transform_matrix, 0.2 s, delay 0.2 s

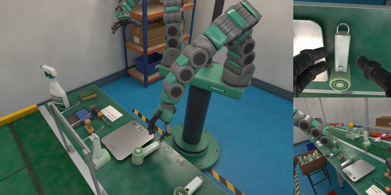R 363 -370 422, 71 70 -7, 70 -71 -11, 126, tips 0 -75 146, 12 74 147, -12 74 147. L 681 33 85, 34 -9 -94, 26 97 0, 41, tips 0 30 145, 12 -29 146, -12 -28 147. Camera 1198 333 756, -66 -45 -61, -56 83 -1
right matrix: 0.129 0.697 0.706 0.363 -0.031 -0.709 0.705 -0.370 0.991 -0.112 -0.070 0.422; gripper: 0.126; thumb: 0.000 -0.075 0.146; index: 0.012 0.074 0.147; middle: -0.012 0.074 0.147
left matrix: -0.905 0.262 0.336 0.681 0.245 0.965 -0.093 0.033 -0.349 -0.002 -0.937 0.085; gripper: 0.041; thumb: 0.000 0.030 0.145; index: 0.012 -0.029 0.146; middle: -0.012 -0.028 0.147

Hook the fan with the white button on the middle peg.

right matrix: 0.129 0.697 0.706 0.363 -0.031 -0.708 0.705 -0.370 0.991 -0.112 -0.070 0.422
left matrix: -0.907 0.254 0.336 0.702 0.237 0.967 -0.091 0.029 -0.348 -0.003 -0.937 0.043; index: 0.012 -0.028 0.146
